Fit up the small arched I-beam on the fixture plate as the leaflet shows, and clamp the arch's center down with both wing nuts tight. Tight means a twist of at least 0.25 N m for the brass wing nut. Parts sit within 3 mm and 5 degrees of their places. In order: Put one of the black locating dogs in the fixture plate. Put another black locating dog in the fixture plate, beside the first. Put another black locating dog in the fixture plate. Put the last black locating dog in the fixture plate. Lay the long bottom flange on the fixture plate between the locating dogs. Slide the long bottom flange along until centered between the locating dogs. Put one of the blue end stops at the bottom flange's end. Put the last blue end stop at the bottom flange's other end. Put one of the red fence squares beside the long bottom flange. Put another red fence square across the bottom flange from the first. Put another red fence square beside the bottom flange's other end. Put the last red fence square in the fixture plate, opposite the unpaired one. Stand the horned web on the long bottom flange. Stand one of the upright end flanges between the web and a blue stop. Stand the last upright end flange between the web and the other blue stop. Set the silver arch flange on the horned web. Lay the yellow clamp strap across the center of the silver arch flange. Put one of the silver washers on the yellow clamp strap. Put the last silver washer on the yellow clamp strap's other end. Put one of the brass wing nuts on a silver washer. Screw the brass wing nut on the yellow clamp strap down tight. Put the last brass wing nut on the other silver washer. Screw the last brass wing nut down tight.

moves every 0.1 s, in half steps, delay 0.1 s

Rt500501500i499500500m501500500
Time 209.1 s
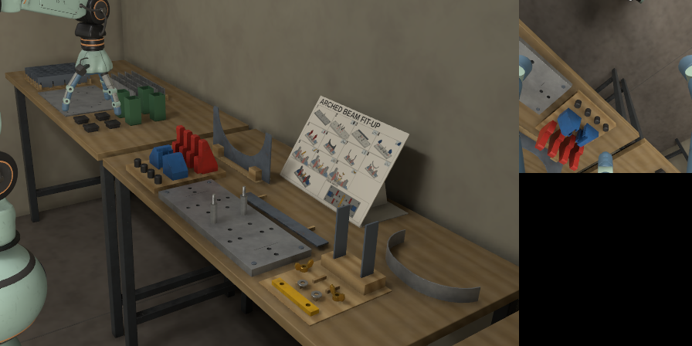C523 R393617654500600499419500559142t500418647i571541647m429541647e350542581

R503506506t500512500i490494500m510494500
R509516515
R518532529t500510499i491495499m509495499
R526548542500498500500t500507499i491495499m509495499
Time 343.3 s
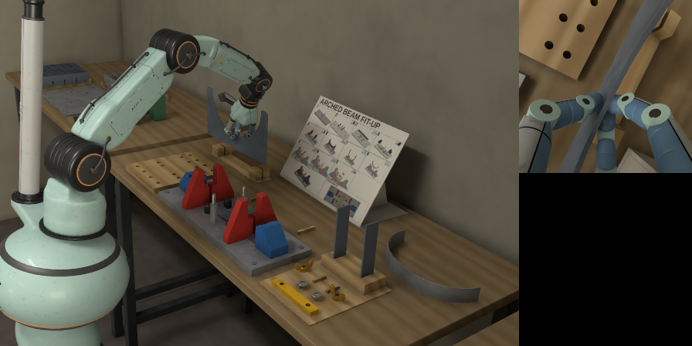C523 R485665730475590536582500558000t500489645i504504646m495504645e447579650

R499450384
R503454384
R501462382
R495468381
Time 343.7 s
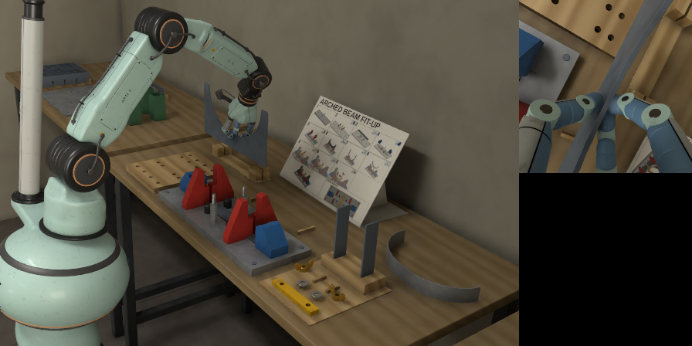C523 R485656705475590536582499558000t500489645i504504646m495504645e441563634

R485476381
R476478378
R474480379498500502500
R480480380
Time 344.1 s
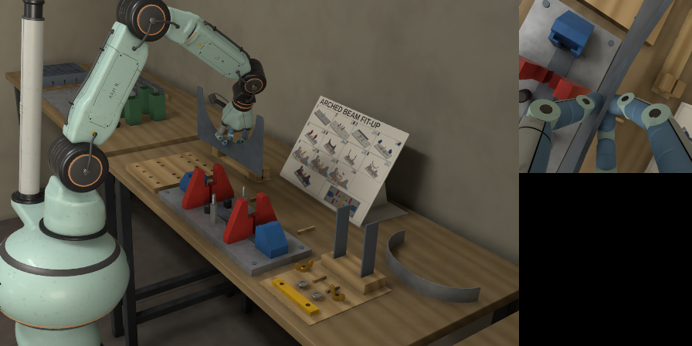C523 R480652680475590537582499558000t500489645i504504646m495504645e433553620

R497480385
R515484392
R524504410
R526526432498498502500
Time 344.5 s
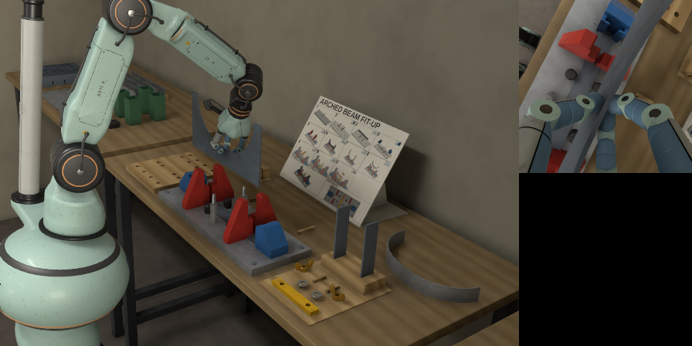C523 R480650656475589537582499557000t500489645i504504646m495504645e426548610

R522552453
R517566472
R508556486
R503534493
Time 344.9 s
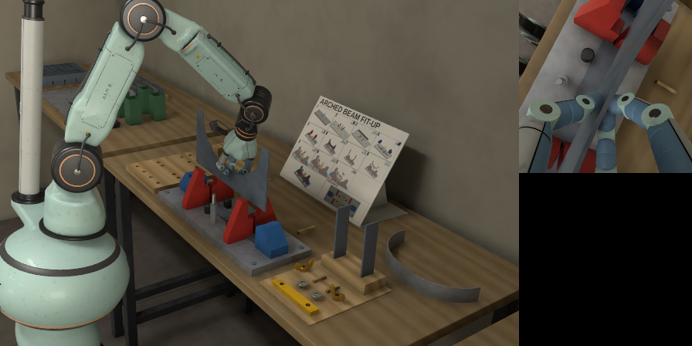C523 R485662647474589537581500558000t500489645i504504646m495504645e434551609

R499512496
R500500498
hold
hold
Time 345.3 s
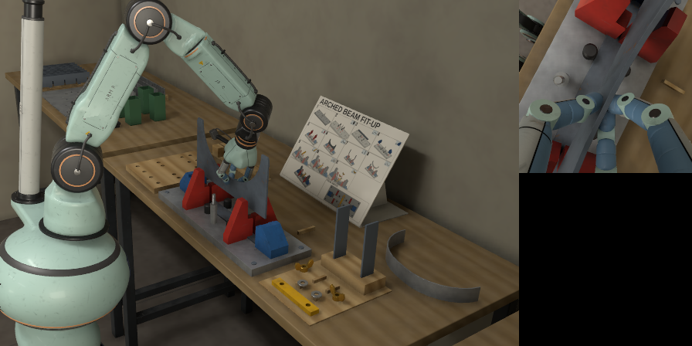C523 R485666647474589537581500558000t500489645i504504646m495504645e438553610

R500502498
R500512498
R500518498502500498500
R500520500
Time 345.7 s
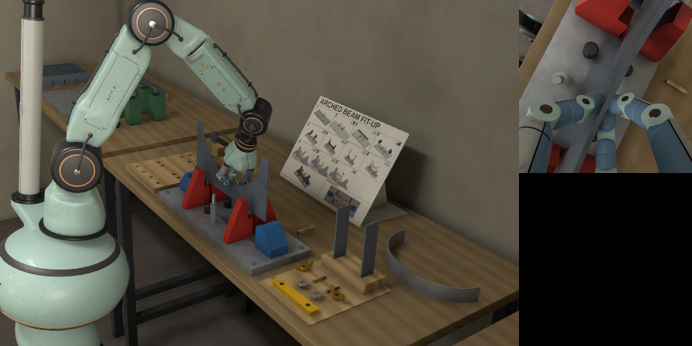C523 R485669647474589537581500558000t500489645i504504646m495504645e439554610

R500522500
R500524498
R500524498
R500524498
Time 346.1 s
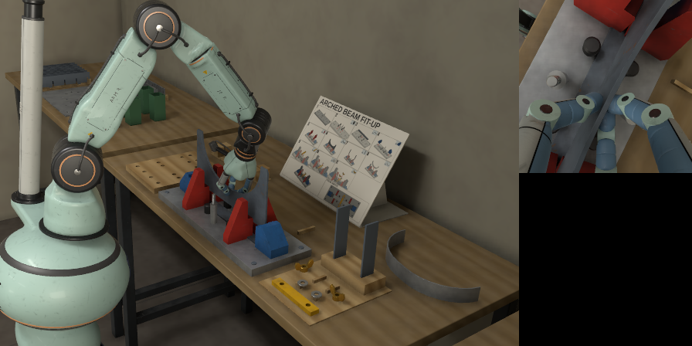C523 R485676647475589537581499558000t500489645i504504646m495504645e442556611

R500522498
R500522498
R500522498
R500518498
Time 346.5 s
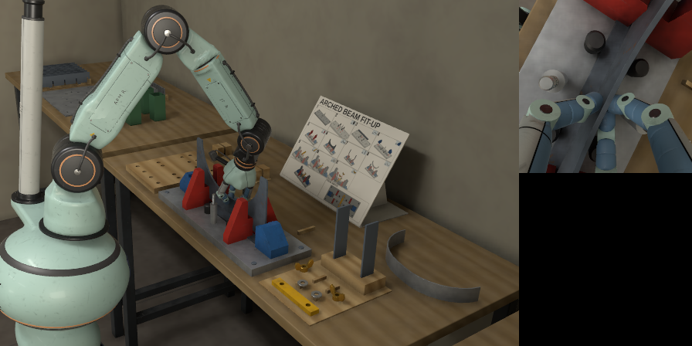C523 R485682647475589537581499558000t500489645i504504646m495504645e446559612

R500508498
hold
hold
R500496500t500516491i480488485m519488486
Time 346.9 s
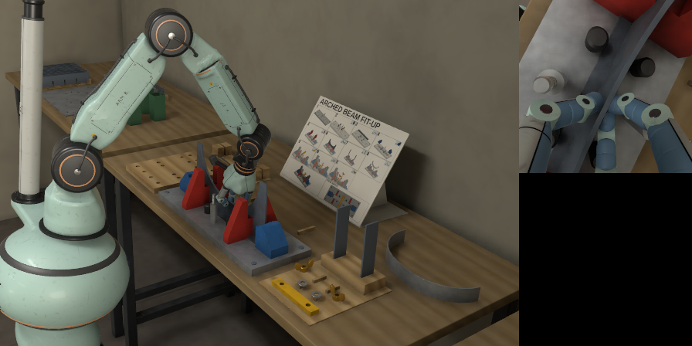C523 R485685647475589537581499558000t500489645i504504646m495504645e449560613

R500492500t500501500i499500500m501500500
R500482498t500498500i502501500m498501500
R500470498t500496499i503502499m497502499
R502450498500504500500t500490499i511506499m491505499
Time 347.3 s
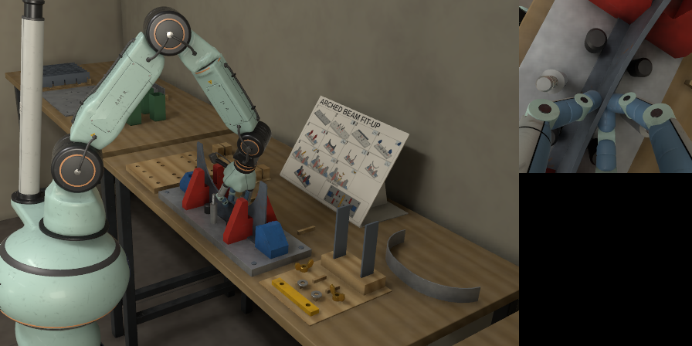C523 R485682647475589537581499558005t500487646i507506647m492506646e448560613

R506430497500508500500t500488500i511505500m490505501
R520414484500516500500t500494501i510504501m491504502
R537410471500524500500
R559418455500532500500
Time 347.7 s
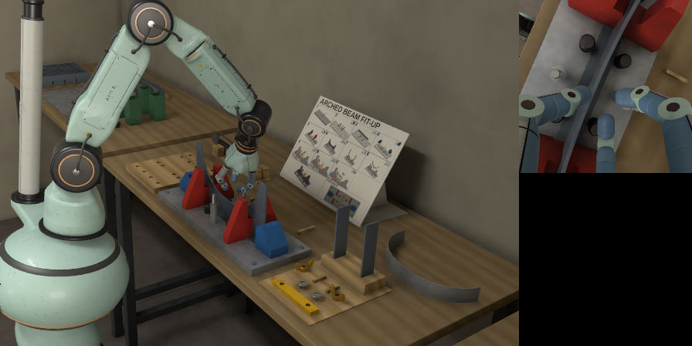C523 R488666645479590539586498550026t500477646i517510646m483510646e439553610

R575434444500538500500t500501500
R584452436500540500500m499500500
R587464431500540500500
R591472429498542500500
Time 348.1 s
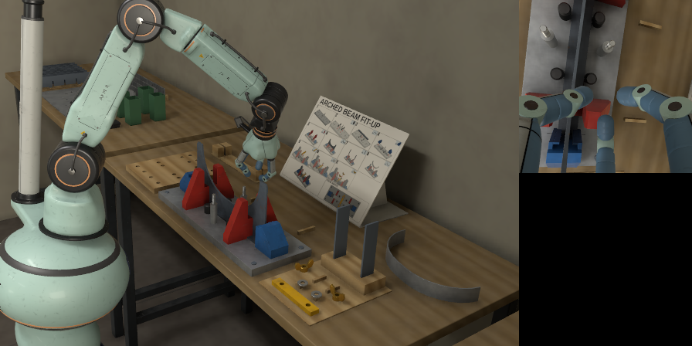C523 R504653632491590543597498524027t500478646i518511647m482511647e436551604

R591478429498540500500
R590484425500540498500
R588486425500540498500
R585484422500538498500
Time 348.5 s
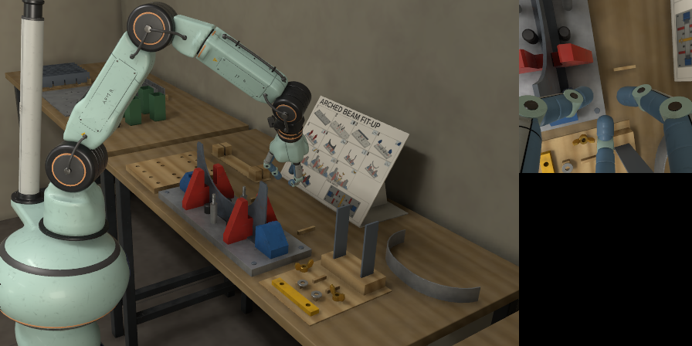C523 R524648616504590544600499494027t500478646i518511647m481511647e443555599

R582484416498538498500
R575484407498536498500
R566486403500532498500
R563492401500530498500
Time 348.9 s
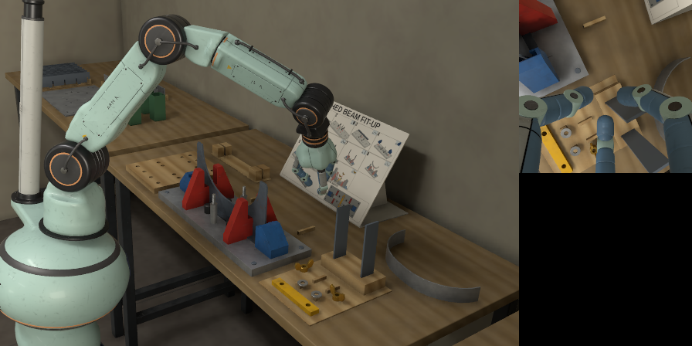C523 R540645600514590541595499470027t500478646i518511647m481511647e451560592

R564502403500532498500
R569514410498538498500
R568524425498544498500
R554532450498548498500
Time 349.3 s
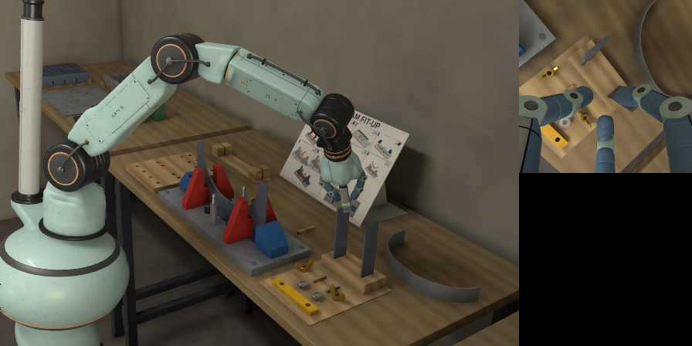C523 R556645576525590535583499444027t500478646i518511647m481511647e460568583

R538534473498550498500
R523526492500540498500
R513520502500526498500
R507512503498514500500
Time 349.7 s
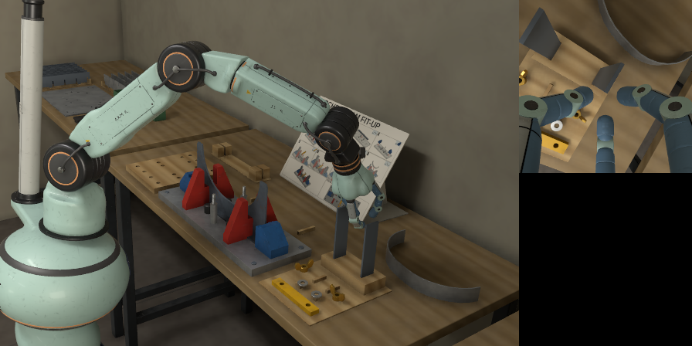C523 R564652570534591525561499421027t500478646i518511647m481511647e463572581

hold
hold
hold
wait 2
R500502502
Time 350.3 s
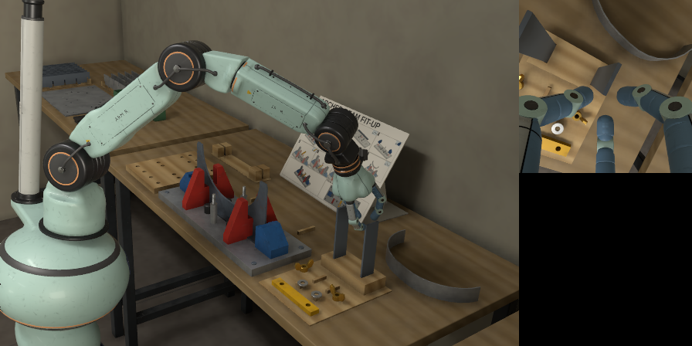C523 R564653570535591523558498418027t500478646i518511647m481511647e463572582

hold
hold
hold
R502508502
R507516503
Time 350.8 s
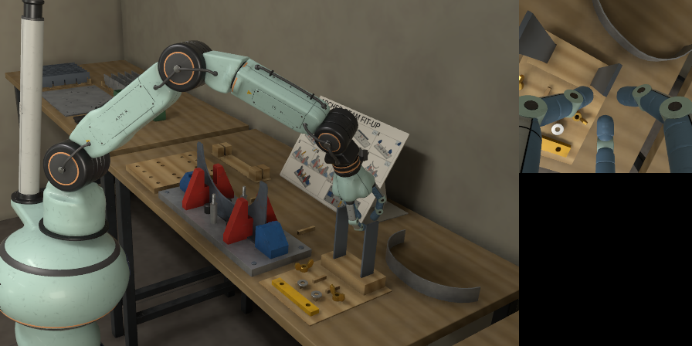C523 R564653571535591523558498418027t500478646i518511647m481511647e463572582

R511526506
R513530506500500498500
R511526506
R507520505
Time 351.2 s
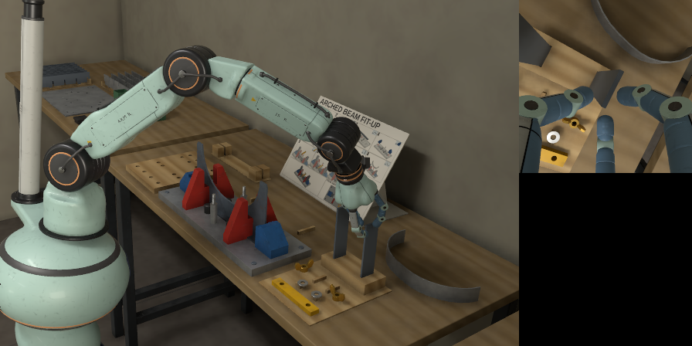C523 R567659572536591523558498418027t500478646i518511647m481511647e466574582

hold
R502502500
R500500500
hold
Rt500505500i496497500m505498500
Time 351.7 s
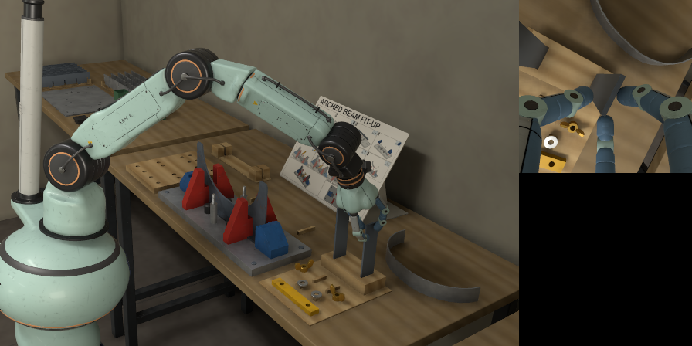C523 R567661572536591523558498418027t500478646i518511647m481511647e467576582

hold
Rt500505500i495497500m505497500
Rt500505500i495498500m505497500
Rt500505500i495498500m505497500
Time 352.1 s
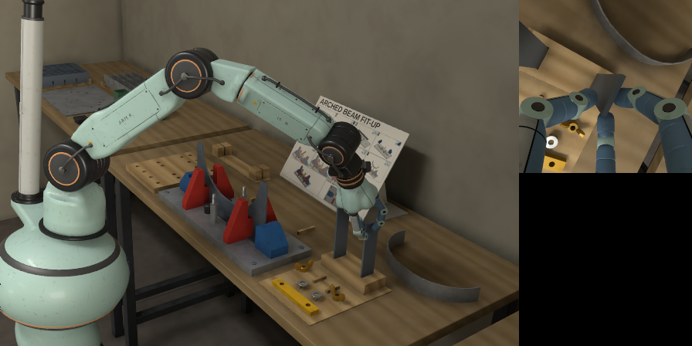C523 R567661572536591523558498418017t500483646i514508647m486508647e467576582

Rt500505500i495497500m505497500
Rt500505500i495497500m505497500
Rt500501500i495497499m505497499
Rt500506497i491494495m509494495
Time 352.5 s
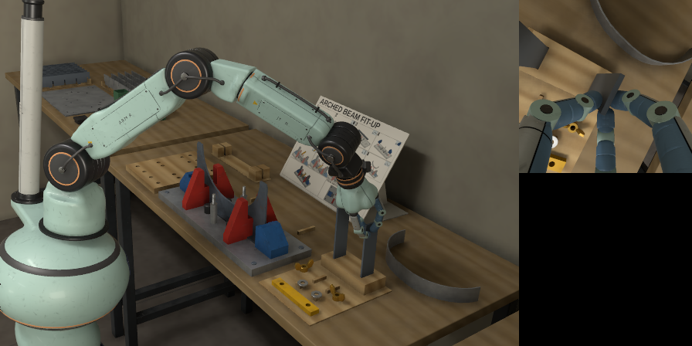C523 R567661572536591523558498418007t500488647i510506648m490506648e467576582

Rt500519488i478486482m523486482
Rt500530479i469481469m532480468
Rt500531477i468480467m532480466
Ri468480466m533480465
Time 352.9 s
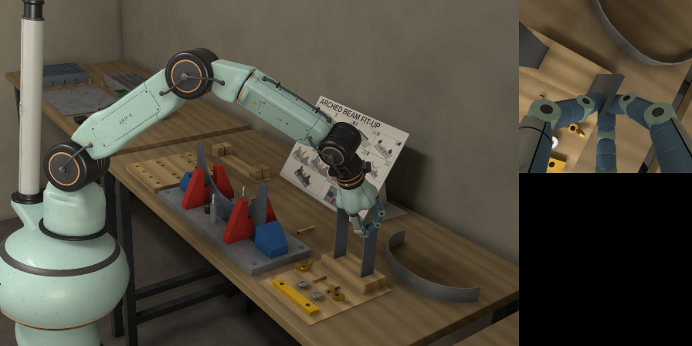C523 R567661572536591523558498419000t500489646i505504645m495504645e467576582

Rm533480466
R500496500
R500482500
R500468500t500529479
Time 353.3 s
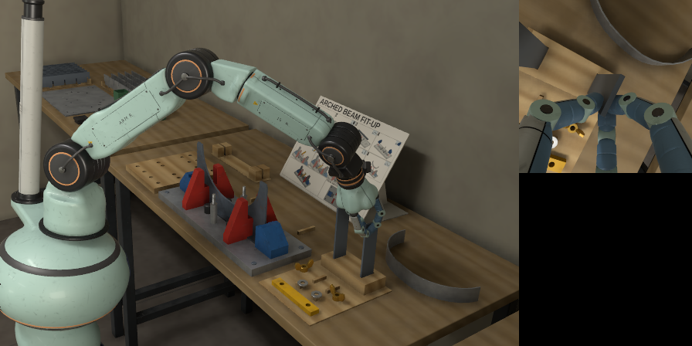C523 R567660572536591523558498418000t500490645i505505644m495505645e467576582

R498454500
R496446501
R482448503
R463452509
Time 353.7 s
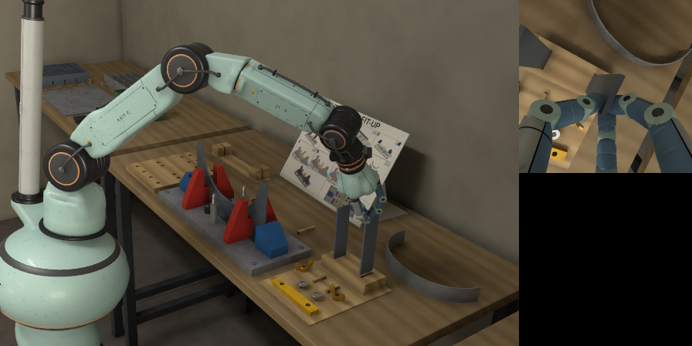C523 R567650572536591523558497418000t500490645i505505644m495505645e464573583

R436452518500500502500
R414448528
R402452540499500504500
R397458551497500507500
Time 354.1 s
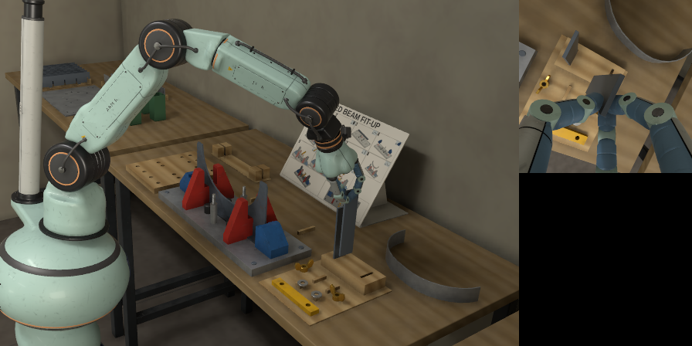C523 R552640577536591522558498418000t500490645i505505644m495505645e452561587

R400466565496498511500
R406472574497498515500
R409482583497500515500
R416492584497500515500
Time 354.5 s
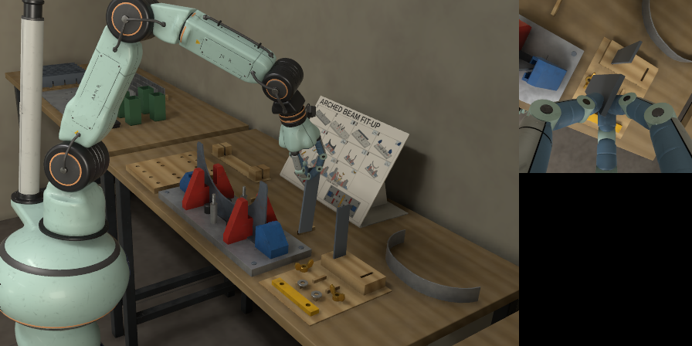C523 R531634592529594520558499419000t500490645i505505644m495505645e434550596

R422500577496500513500
R434506563496500511500
R455510543
R474514525501500504500
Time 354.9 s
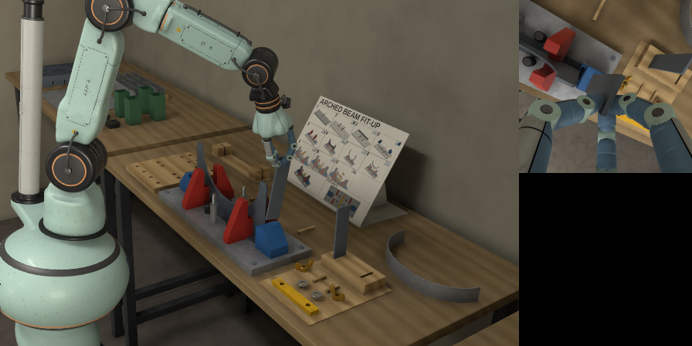C523 R515634607521596516558501418000t500490645i505505644m495504645e421545601

R488510510501500504500
R496502503
hold
hold
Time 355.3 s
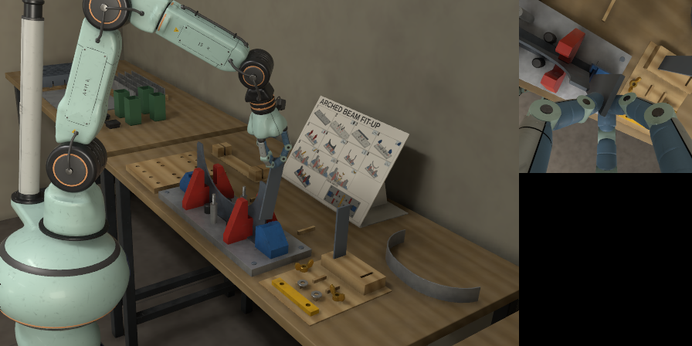C523 R512636609520597516557502418000t500490645i505505644m495505645e419545602

R500504500
R498510502500500498500
R499512504
R497512505
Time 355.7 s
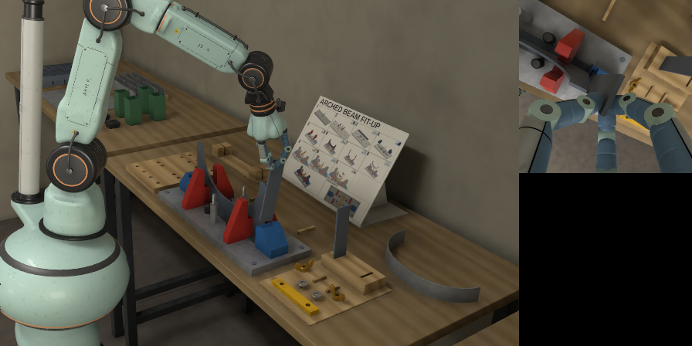C523 R512638609521597516558501418000t500490645i505505644m495505645e419545602

R498516502
R500516500
R500510500
R500502502
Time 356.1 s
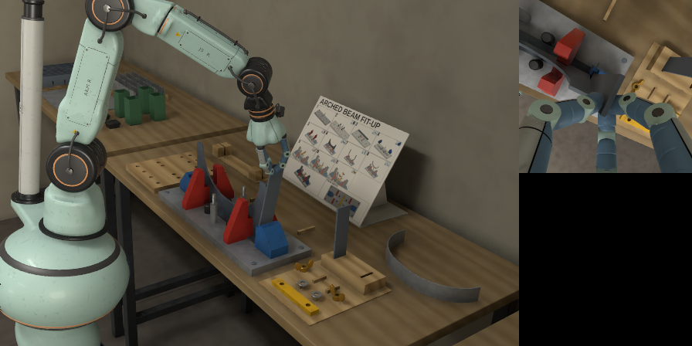C523 R512641610520597516557501418000t500490645i505505644m495505645e420545602

R505498505
R509498506
R507502505
R502504502
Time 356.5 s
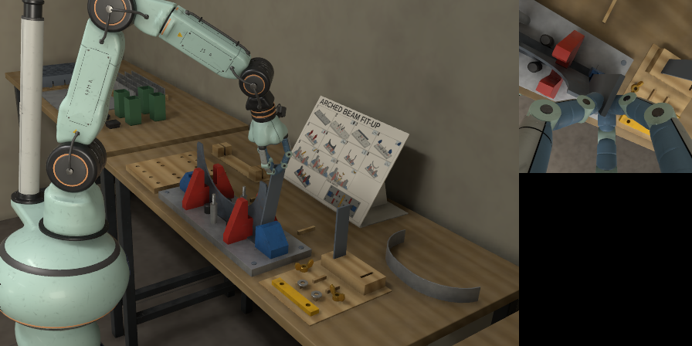C523 R513642611520597516558501418000t500490645i505505644m495505645e421546602

R493508497503500495500
R489510494505500493500
R491506494
hold
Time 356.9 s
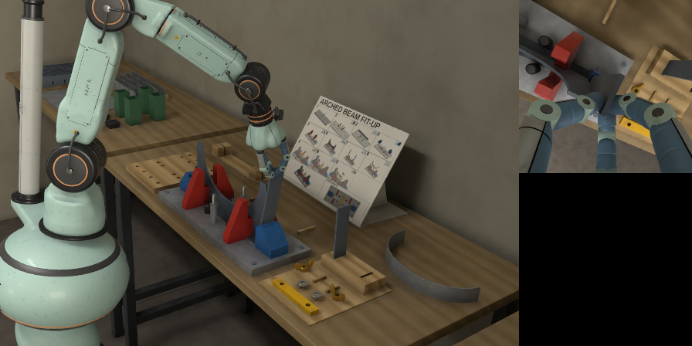C523 R512644610523596518558501418000t500490645i505505644m495505645e420545602

hold
hold
R493504497501500496500
R488512492504500491500
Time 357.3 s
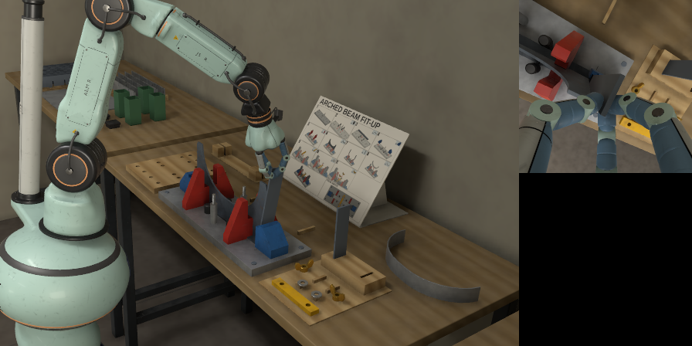C523 R512644610524595518558501418000t500490645i505505644m495505645e420545602

R484516489506500489500
R482520489508500488500i468480467
R482522491506500491500
R484524493504500491500
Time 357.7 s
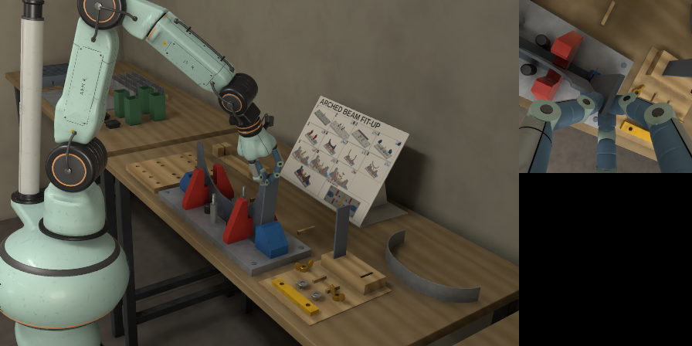C523 R509648608531592523558501418000t500490645i505505644m495505645e417544601

R489526496503500493500
R493528497
R496526499500500498500
R498520500
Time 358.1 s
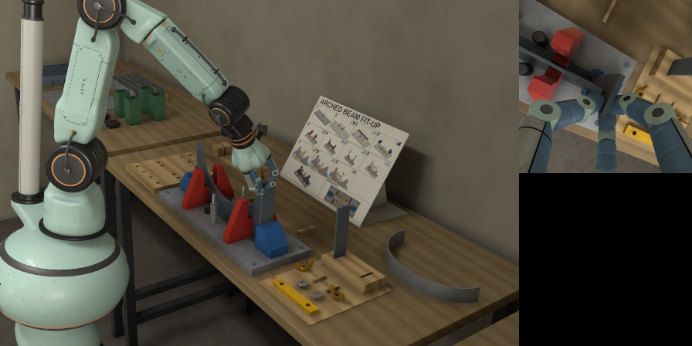C523 R507654607535590525558500418000t500490645i505505644m495505645e417544601

R498510502
R498504500t500529479
hold
hold
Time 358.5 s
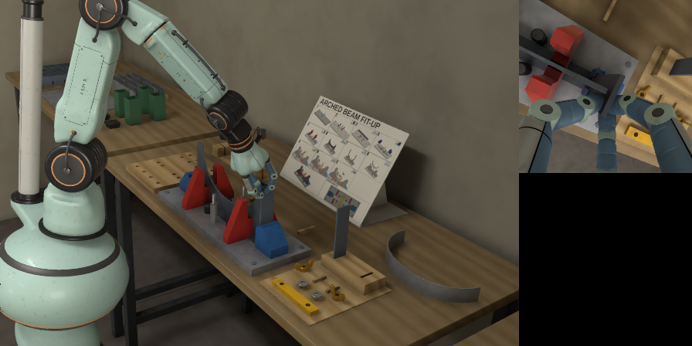C523 R507656608536590525558499419000t500490645i505505644m495505645e418545601

R500502500t500523485i474483477m526483476
R498498500t500508496i490494494m510494494
R495488497t500499500i501500500m499500500
R491476494t500497500i502501500m498501500
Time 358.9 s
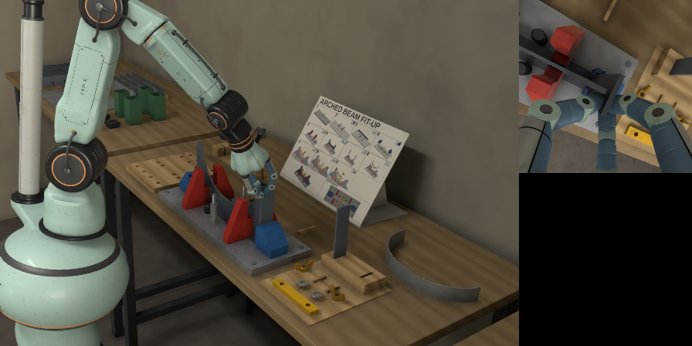C523 R507655607535590525558500419001t500489646i505505645m494505645e418545601

R484460491t500496499i504502499m496502499
R478450490498494500500t500488499i511506500m489506500
R480450504495476505500t500489501i512506501m489506501
R489458518492458510500t500494501i510504502m490504502
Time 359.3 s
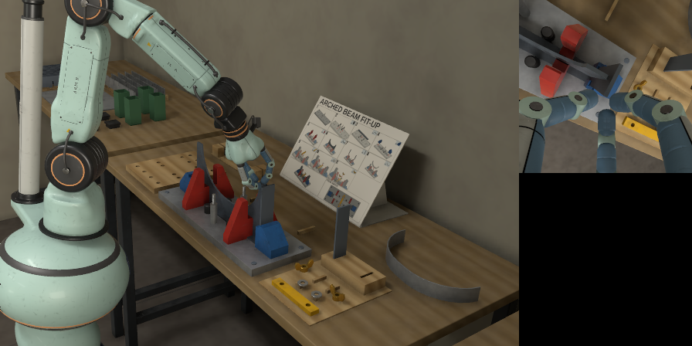C523 R503646606534590525561499421017t500480645i512509645m487509645e410543601

R505472526488440512500t500499501
R516482523484426515500
R528490511480420514500
R538496497479420508500
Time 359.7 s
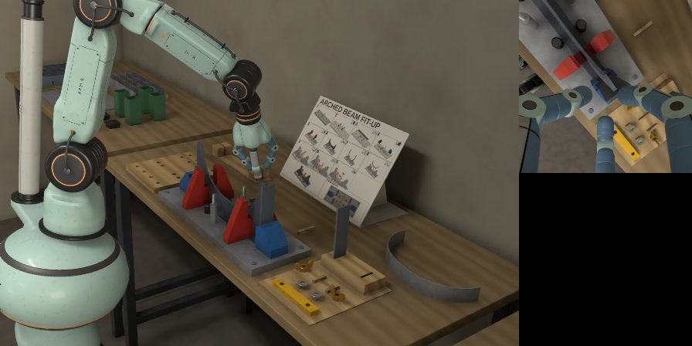C523 R503640610513596526591499458029t500477646i520511646m480511647e415544601

R547502481478422504500
R555506466478422502500
R563510454477420498500
R566512449479420494500
